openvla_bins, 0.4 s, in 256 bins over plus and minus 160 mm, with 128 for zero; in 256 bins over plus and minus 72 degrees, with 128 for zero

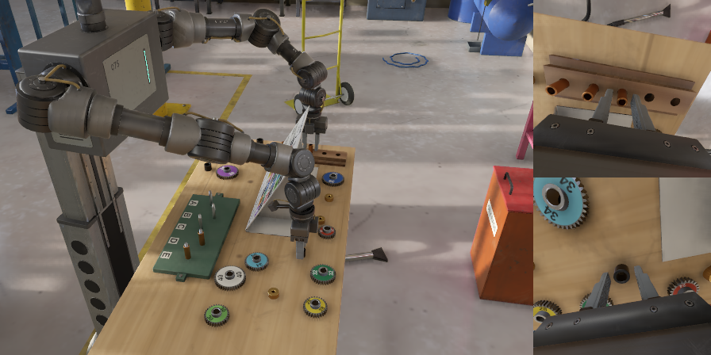R 100 206 1400, 2 83 56, 19 -56 81, 43. L 166 -117 1826, 2 83 56, 96 14 -24, 32. Base. Camera 988, -2 -83 -56

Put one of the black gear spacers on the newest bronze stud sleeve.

128 128 128 128 128 128 1 128 128 128 128 128 127 1 128 128 128
